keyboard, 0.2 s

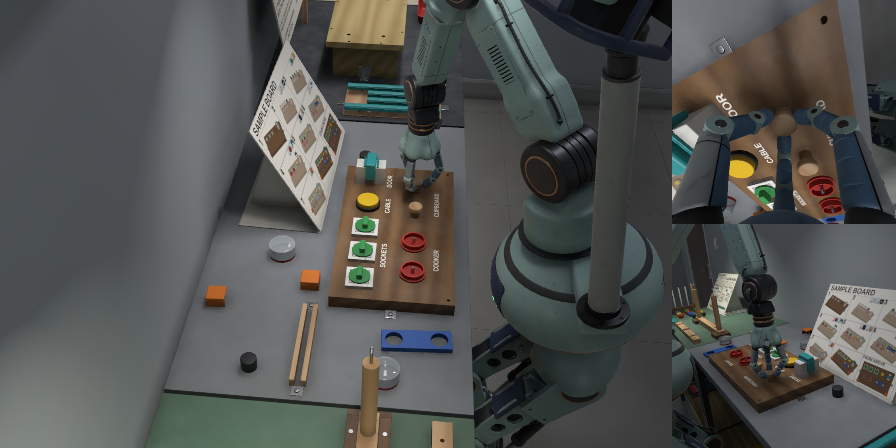R 195 1171 1547, 0 100 0, 50 0 -87, 26, tips 0 -22 145, 18 10 145, -17 10 145. Base. Camera 1982, 0 64 77, 100 0 0

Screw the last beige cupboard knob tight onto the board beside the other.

> d1 q8 z5 thumb 0 -6 1 index 6 3 2 middle -6 3 2
